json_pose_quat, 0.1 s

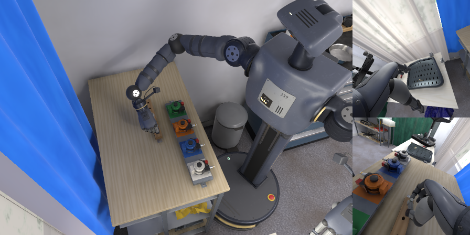R 397 -377 58, -27 12 -95, 41 91 0, 0, tips 18 34 106, 18 56 108, 7 43 68, -10 40 61, -21 40 54. L 380 360 407, 0 0 -100, -100 0 0, 96, tips 15 12 123, 21 -106 124, 4 -106 125, -13 -107 122, -28 -104 102. Base. Camera 809 235 1199, -38 -43 -82, -75 66 0
{"right": {"position": [0.397, -0.377, 0.058], "rotation": [0.148, -0.207, -0.966, -0.032], "gripper": 0.000, "thumb": [0.018, 0.034, 0.106], "index": [0.018, 0.056, 0.108], "middle": [0.007, 0.043, 0.068], "ring": [-0.010, 0.040, 0.061], "little": [-0.021, 0.040, 0.054]}, "left": {"position": [0.380, 0.360, 0.407], "rotation": [0.001, 0.707, -0.707, -0.001], "gripper": 0.096, "thumb": [0.015, 0.012, 0.123], "index": [0.021, -0.106, 0.124], "middle": [0.004, -0.106, 0.125], "ring": [-0.013, -0.107, 0.122], "little": [-0.028, -0.104, 0.102]}, "base": [0.000, 0.000, 0.000]}

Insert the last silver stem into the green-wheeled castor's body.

{"right": {"position": [0.385, -0.376, 0.080], "rotation": [0.081, -0.208, -0.974, -0.019], "gripper": 0.001, "thumb": [0.018, 0.036, 0.106], "index": [0.020, 0.053, 0.106], "middle": [0.007, 0.044, 0.066], "ring": [-0.010, 0.041, 0.059], "little": [-0.020, 0.040, 0.054]}, "left": {"rotation": [0.001, 0.707, -0.707, 0.000]}}
